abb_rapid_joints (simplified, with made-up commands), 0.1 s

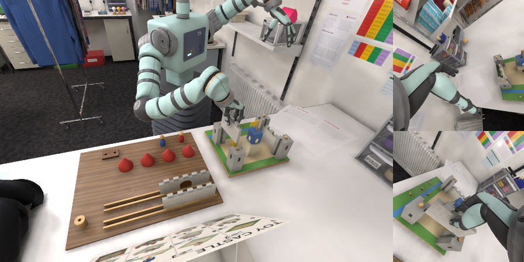R joints 32 50 1 102 115 -115 12, 462 -304 1137, 0 0 -100, 59 81 0, 6, tips 12 29 104, 18 47 106, 4 48 105. L joints 126 42 -86 92 121 -96 106, 468 -5 1354, 0 0 -100, -100 0 0, 81, tips 13 10 103, 18 -89 104, 3 -90 105. Torso joints 380. Base. Camera 666 -845 1567, -42 64 -65, 82 58 4
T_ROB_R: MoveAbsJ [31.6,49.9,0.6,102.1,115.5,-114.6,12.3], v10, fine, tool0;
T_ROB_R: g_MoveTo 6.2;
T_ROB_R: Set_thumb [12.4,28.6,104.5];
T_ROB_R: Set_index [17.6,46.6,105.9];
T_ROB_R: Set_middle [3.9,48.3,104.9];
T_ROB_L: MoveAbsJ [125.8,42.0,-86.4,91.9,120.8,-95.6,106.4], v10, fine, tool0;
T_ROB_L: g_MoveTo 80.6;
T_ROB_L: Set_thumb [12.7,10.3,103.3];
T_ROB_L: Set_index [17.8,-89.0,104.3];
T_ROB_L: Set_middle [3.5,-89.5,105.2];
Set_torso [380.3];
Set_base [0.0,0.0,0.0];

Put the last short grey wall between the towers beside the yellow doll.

T_ROB_R: MoveAbsJ [30.9,49.3,0.6,102.1,114.8,-114.2,11.4], v80, fine, tool0;
T_ROB_R: g_MoveTo 0.0;
T_ROB_R: Set_thumb [14.3,36.7,102.5];
T_ROB_R: Set_index [17.5,39.5,102.8];
T_ROB_R: Set_middle [3.1,45.9,103.9];
T_ROB_L: MoveAbsJ [125.7,42.0,-86.4,92.0,120.8,-95.6,106.4], v10, fine, tool0;
Set_base [0.1,-0.1,0.0];
